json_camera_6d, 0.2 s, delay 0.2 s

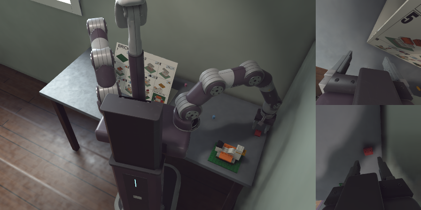R 558 128 1459, -1 67 75, 90 33 -29, 53. L -319 -167 1678, 0 66 75, 97 18 -15, 94. Base. Camera 1252, 0 -66 -75
{"right": {"position": [0.558, 0.128, 1.459], "rotation": [0.439, -0.668, 0.600, 0.898, 0.332, -0.287], "gripper": 0.053}, "left": {"position": [-0.319, -0.167, 1.678], "rotation": [0.232, -0.730, 0.643, 0.973, 0.176, -0.152], "gripper": 0.094}, "base": [0.000, 0.000, 0.000]}

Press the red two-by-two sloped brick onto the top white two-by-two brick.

{"right": {"position": [0.568, 0.130, 1.476], "rotation": [0.438, -0.676, 0.593, 0.899, 0.329, -0.289], "gripper": 0.053}, "left": {"position": [-0.319, -0.167, 1.678], "rotation": [0.232, -0.731, 0.642, 0.973, 0.175, -0.152], "gripper": 0.094}, "base": [0.000, 0.000, 0.000]}
